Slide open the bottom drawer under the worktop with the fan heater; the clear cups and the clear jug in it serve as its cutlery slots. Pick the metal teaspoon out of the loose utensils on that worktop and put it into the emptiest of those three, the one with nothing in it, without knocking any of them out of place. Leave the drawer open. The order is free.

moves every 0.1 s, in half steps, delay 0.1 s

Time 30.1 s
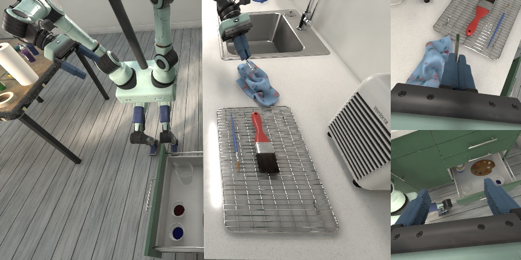C552 R396588400574566488484500401094e332562478 L533585393532565431406511467004e457557480

L350548459498532499500
L351558462499532502500
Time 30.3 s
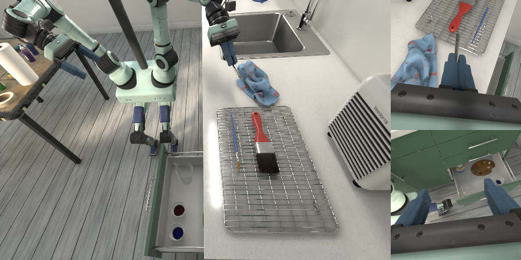C552 R396588400574566488484500401094e332562478 L521587389527564428404511474004e453556484

L352566464498532504500
L355576468498532504500
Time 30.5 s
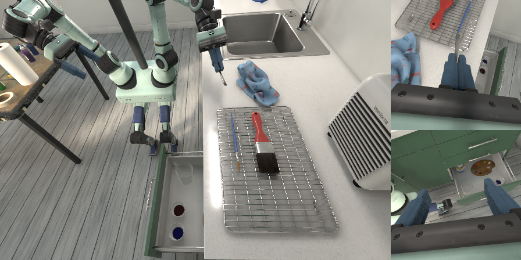C552 R396588400574566488484500401094e332562478 L507593385519564426402511484004e449556488

L360582472498532504500
L366592474500534504500
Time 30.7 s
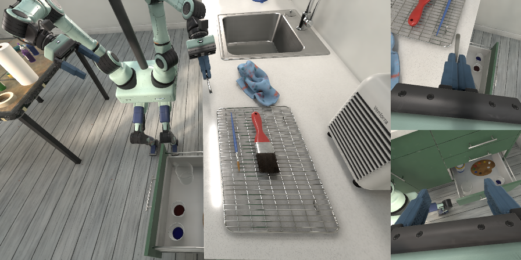C552 R396588400574566488484500401094e332562478 L499597383514564424401510490004e449556489

L371598476502534505500
L379608478506534507500
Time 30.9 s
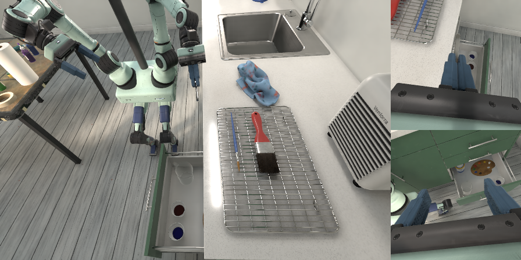C552 R396588400574566488484500401094e332562478 L486605381505564423400509501004e450556492

L387616479508532506500
L397626481512532507500
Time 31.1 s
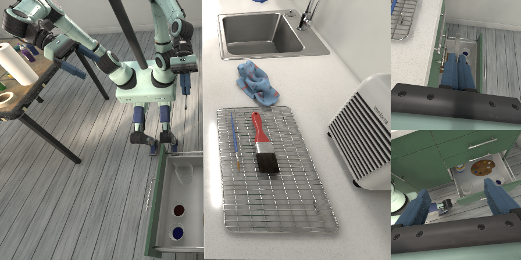C552 R396588400574566488484500401094e332562478 L480611379500564424401508507004e452556492

L407632483515530506500
L418640483518530508500
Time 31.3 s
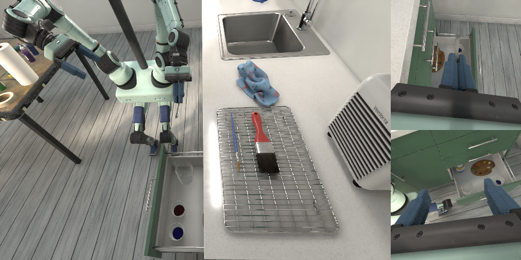C552 R396588400574566488484500401094e332562478 L472620378493566426401506515004e456556489

L431646484523530507500
L444654488527528507500
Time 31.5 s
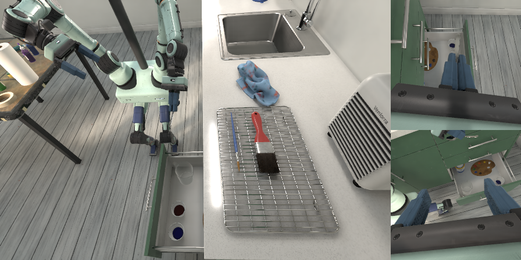C552 R396588400574566488484500401094e332562478 L465630376486569429403504523004e462557484

L455656488530526506500
L466658492533524503500
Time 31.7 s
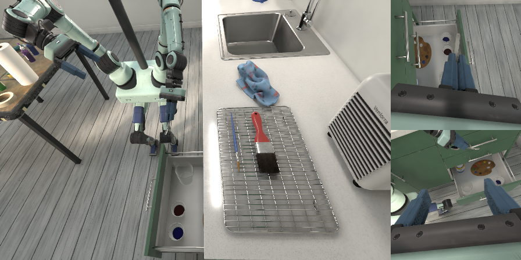C552 R396588400574566488484500401094e332562478 L460641375479573435405500531004e467559477

L474660494535520499500
L482662497536518496500
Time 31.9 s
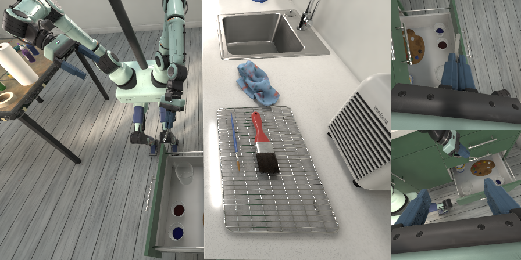C552 R396588400574566488484500401094e332562478 L457656374473579446408495538004e476565463

L488662497536516491500
L494662500538514488500
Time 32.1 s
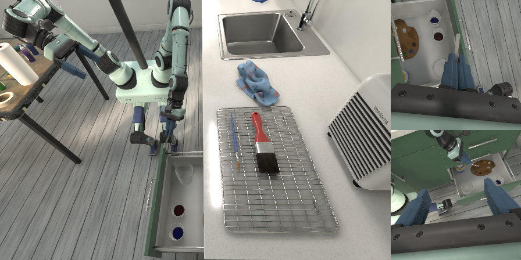C552 R396588400574566488484500401094e332562478 L455668374472584455409492542004e480571454

L499662502538512481500
L503664503540512478500
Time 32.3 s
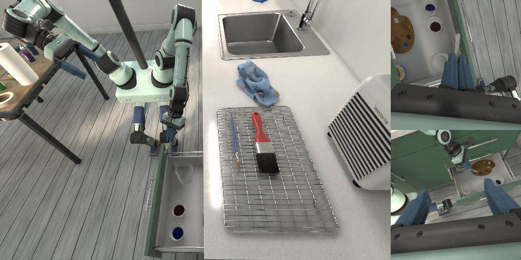C552 R396588400574566488484500401094e332562478 L455680374472589464411490544004e481577445

L506664507539510475500
L510662508539510475500
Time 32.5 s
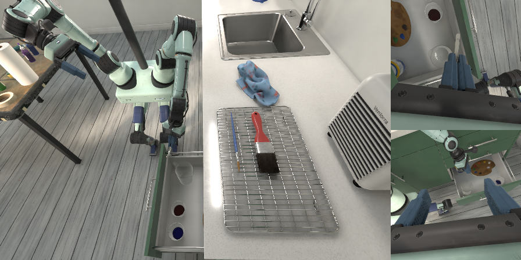C552 R396588400574566488484500401094e332562478 L455693374476594474412490546004e479584436

L513660510538508472500
L517660511538508471500e418610396
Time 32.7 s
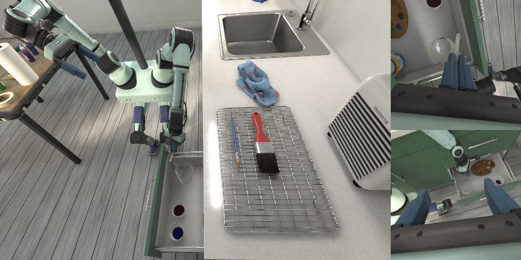C552 R396588400574566488484500401094e332562478 L456705374482597485412491547004e475592427

L517658511537508468500e407620402
L516652513535508467500e397626414
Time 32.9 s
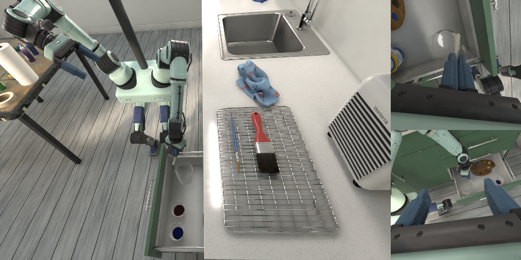C552 R396588400574566488484500401094e332562478 L457717375489599495413493548004e469600420

L517642511531508467500e402630429
L513618510524506473500
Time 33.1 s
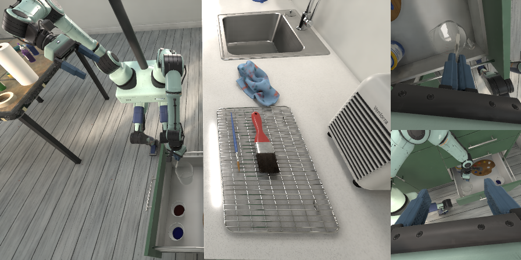C552 R396588400574566488484500401094e332562478 L458726376495600502413494549004e465605416

L510590506517506479500
L507556505512504488500
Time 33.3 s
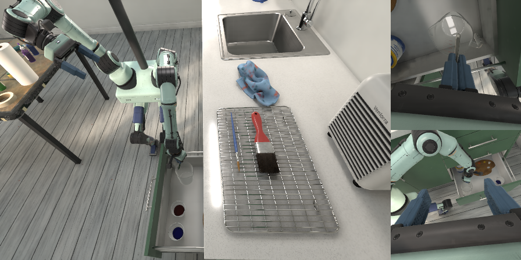C552 R396588400574566488484500401094e332562478 L459738377505599511414498551004e456618410

hold
hold
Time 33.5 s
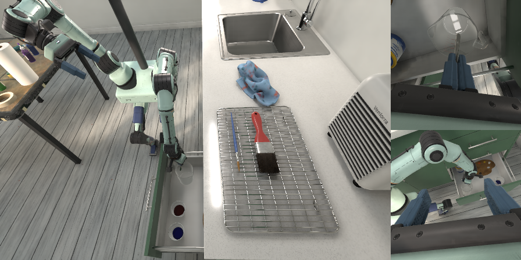C552 R396588400574566488484500401094e332562478 L460742377508599514414500552004e454622409

hold
hold
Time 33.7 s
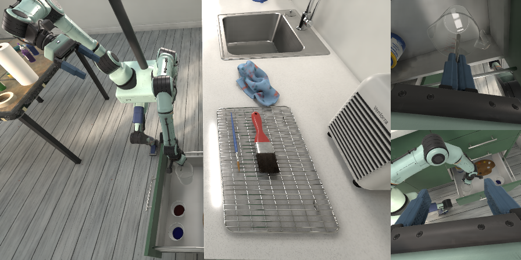C552 R396588400574566488484500401094e332562478 L460743377509598515414500552004e454622409

hold
L500516500
L500536500
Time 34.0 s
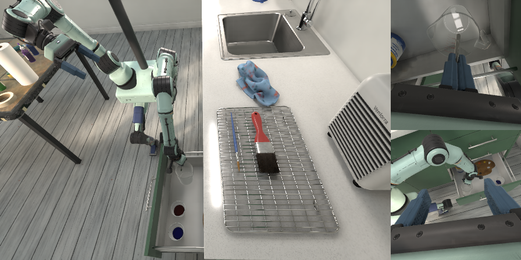C552 R396588400574566488484500401094e332562478 L460743377509598515414500552004e454623409

L500564500
L500584500
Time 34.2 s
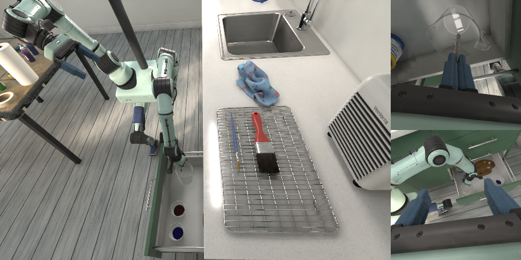C552 R396588400574566488484500401094e332562478 L460746377509598515414500552004e454624409

L500598500498500499500
L500606500
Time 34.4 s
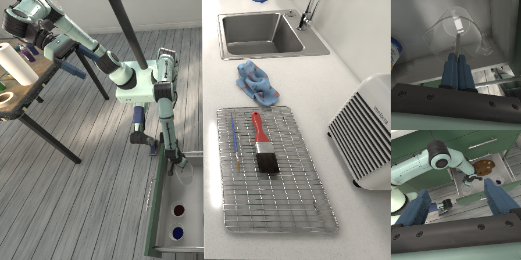C552 R396588400574566488484500401094e332562478 L460754377509598515414499552004e453633408

L500608500
L499606502
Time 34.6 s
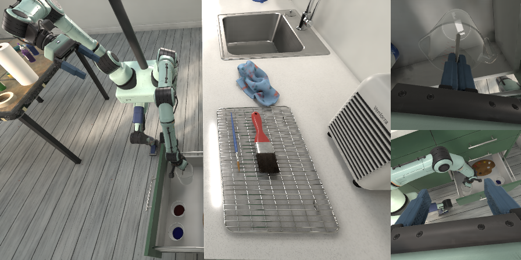C552 R396588400574566488484500401094e332562478 L460762377509598515414500552004e453641408

L499596502
L499582502
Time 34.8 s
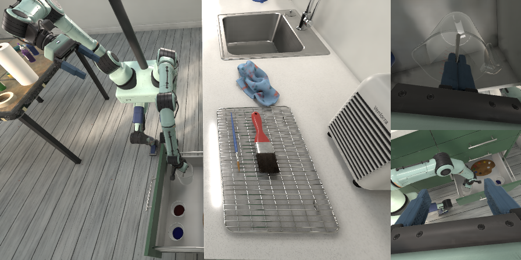C552 R396588400574566488484500401094e332562478 L460770378509598515414500552004e453649409

L500568500
L500556500
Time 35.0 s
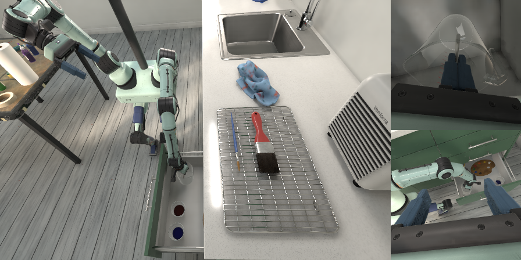C552 R396588400574566488484500401094e332562478 L460775378509598515414500552004e452655410

L500548500
L502542501
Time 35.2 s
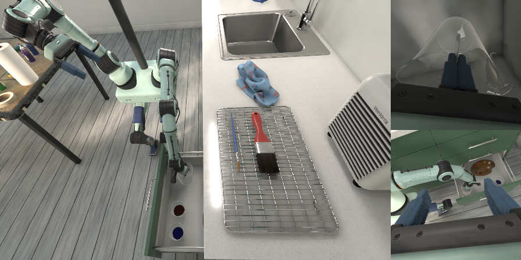C552 R396588400574566488484500401094e332562478 L460778378509598515414500552004e452658410

L500530500
hold
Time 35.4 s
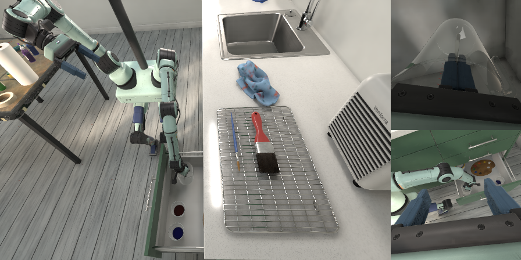C552 R396588400574566488484500401094e332562478 L460782378509598515414500552004e452663412

hold
hold
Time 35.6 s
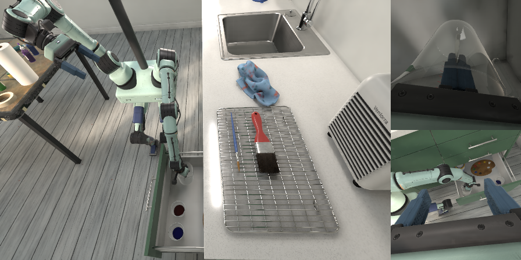C552 R396588400574566488484500401094e332562478 L460783377509599515414500552004e452664413

hold
L500500500500500500515
hold
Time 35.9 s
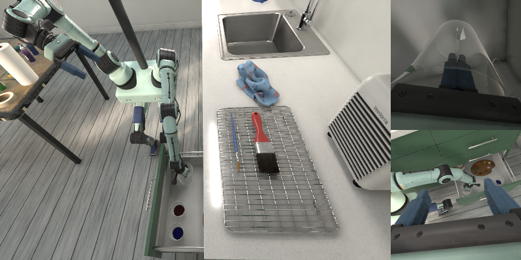C552 R396588400574566488484500401094e332562478 L460783378509599515414500552004e452664413

hold
hold
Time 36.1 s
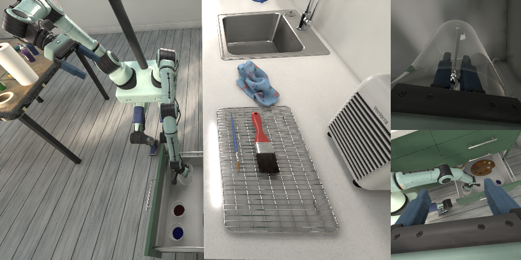C552 R396588400574566488484500401094e332562478 L460783378509599515414500552019e452664413

L500496500
L500482500
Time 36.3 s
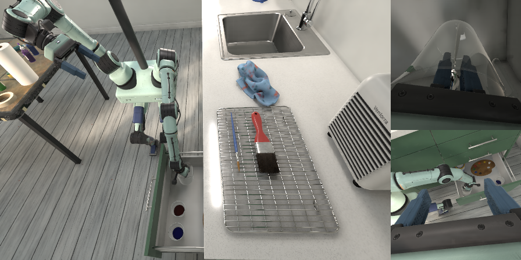C552 R396588400574566488484500401094e332562478 L460783378509599515414500552019e452664413

L500464500
L500444500
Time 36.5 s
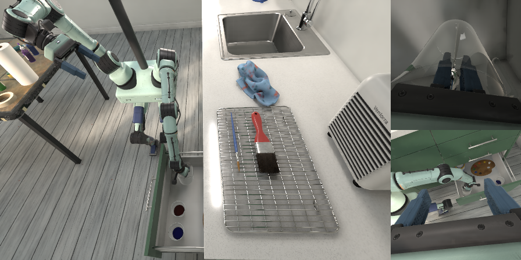C552 R396588400574566488484500401094e332562478 L460782378509599515414500552019e452664412

L500430500e509414480
L500408500
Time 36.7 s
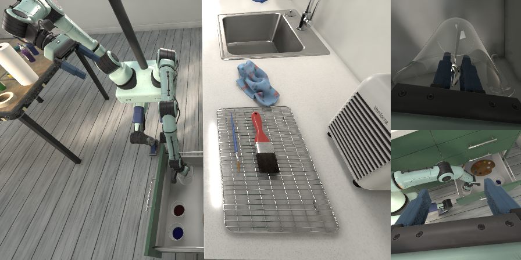C552 R396588400574566488484500401094e332562478 L460778378509599514414500552019e452659411

L500388500
L500368500
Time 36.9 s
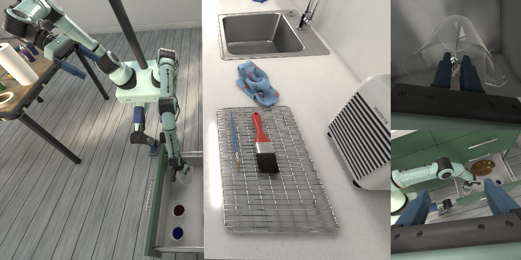C552 R396588400574566488484500401094e332562478 L460769377509599514414500552019e453648409

L498356499499500502506
L495350496494500504500
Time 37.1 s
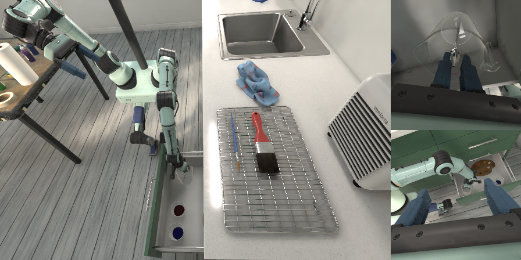C552 R396588400574566488484500401094e332562478 L460762377509599514414500552022e453642408

L493350491487500510511
L487356484476500516500
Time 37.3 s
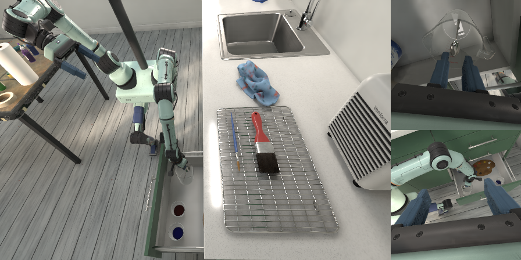C552 R396588400574566488484500401094e332562478 L460747377507599512414500552036e454625409

L483364478467500521509
L480376476462500523500
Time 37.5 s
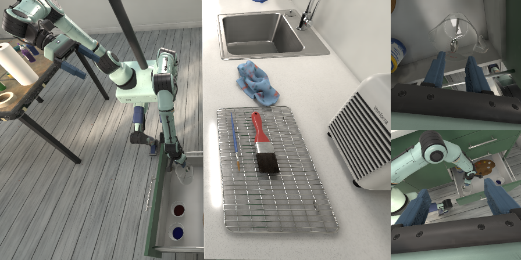C552 R396588400574566488484500401094e332562478 L459737375503600504414500552045e457614412

L480388476462500523504
L485410479467500521500
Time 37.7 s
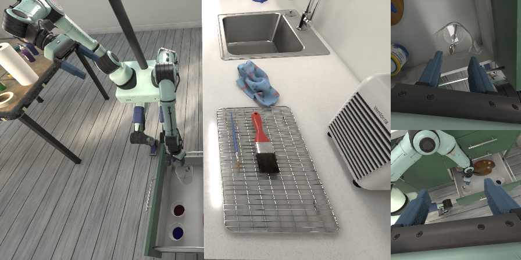C552 R396588400574566488484500401094e332562478 L457728374496600494414500552049e461605415

L489432485474500515500
L492458488483500510500
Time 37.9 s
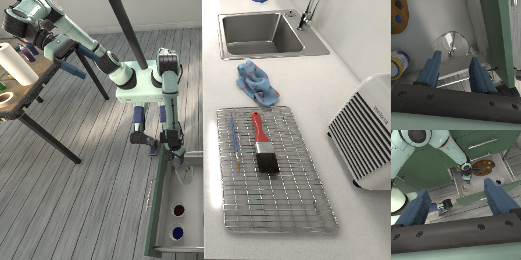C552 R396588400574566488484500401094e332562478 L456722372492599486414500552049e465600419

L496478494
hold
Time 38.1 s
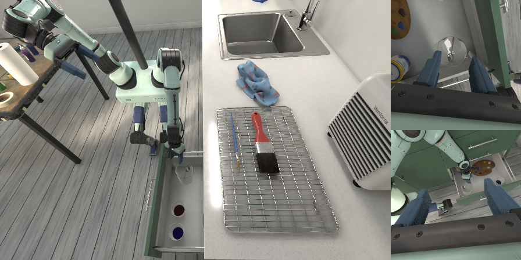C552 R396588400574566488484500401094e332562478 L455719371490598482414500552049e466598420

hold
hold
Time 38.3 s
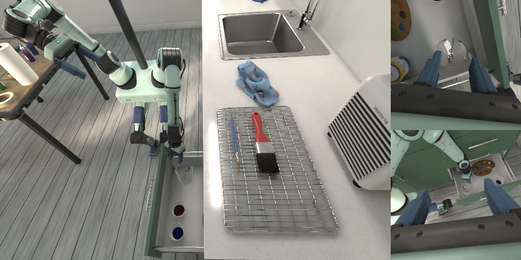C552 R396588400574566488484500401094e332562478 L455719371489598482414500552049e466598420

hold
hold
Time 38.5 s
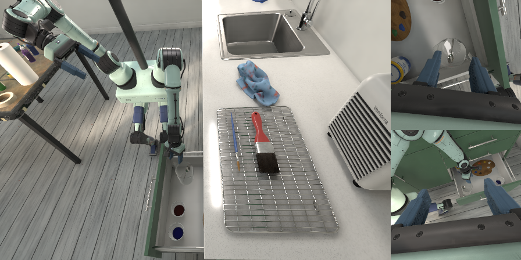C552 R396588400574566488484500401094e332562478 L455719371489598482414500552049e467598420

hold
hold
